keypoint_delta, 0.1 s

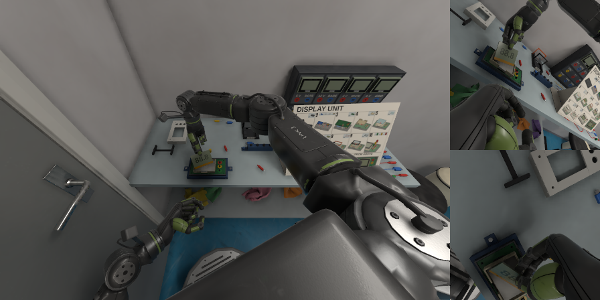R -110 515 424, 33 69 -64, -27 72 64, 0, tips 15 40 124, 24 54 125, 6 54 125, -10 42 57, -22 41 52. L -59 478 155, 97 19 15, 20 -25 -95, 10, tips 17 -29 106, 18 -65 108, 6 -43 74, -10 -40 66, -21 -39 60. Base. Head -25 49. Camera 594, 0 76 65, 100 0 0

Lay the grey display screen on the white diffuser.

R501504504499493493499494492t501506498i498496499m500497498r500499501l501499501 L500500500500499496499501504t500500500i500500500m500500500r500500500l500500500 B500500500 E501500
